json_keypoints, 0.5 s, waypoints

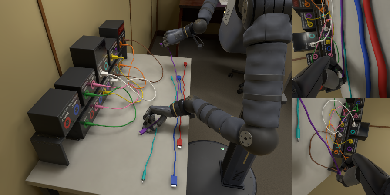R 374 -317 164, 59 -56 -59, 68 73 0, 4, tips 15 33 125, 16 60 126, 7 45 63, -10 43 56, -22 42 51. L 383 206 11, 53 61 -59, -77 63 -3, 3, tips 14 -34 124, 15 -61 126, 6 -43 72, -10 -40 64, -21 -39 58. Base. Camera 266 829 673, 15 -78 -61, -98 -18 0
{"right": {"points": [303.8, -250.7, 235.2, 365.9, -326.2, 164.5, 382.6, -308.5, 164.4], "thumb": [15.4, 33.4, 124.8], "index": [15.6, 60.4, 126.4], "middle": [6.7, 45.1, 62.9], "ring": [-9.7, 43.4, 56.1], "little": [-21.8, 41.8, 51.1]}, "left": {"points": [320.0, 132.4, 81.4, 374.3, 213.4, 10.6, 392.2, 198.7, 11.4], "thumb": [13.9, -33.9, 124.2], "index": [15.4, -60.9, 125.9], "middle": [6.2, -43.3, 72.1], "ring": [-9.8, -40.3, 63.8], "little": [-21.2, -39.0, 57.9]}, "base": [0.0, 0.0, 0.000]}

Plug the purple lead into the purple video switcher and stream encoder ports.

{"right": {"points": [303.7, -251.3, 235.2, 366.7, -325.3, 164.1, 380.4, -310.7, 163.9], "thumb": [16.0, 45.5, 121.0], "index": [17.2, 47.8, 122.0], "middle": [6.6, 45.0, 63.9], "ring": [-9.9, 42.8, 56.7], "little": [-21.3, 41.4, 51.6]}, "left": {"points": [319.0, 128.2, 99.7, 374.3, 208.4, 28.9, 389.8, 195.7, 29.4], "thumb": [15.2, -39.5, 122.3], "index": [16.9, -53.1, 123.8], "middle": [6.3, -43.5, 66.3], "ring": [-9.7, -40.2, 58.2], "little": [-20.7, -39.8, 53.3]}}
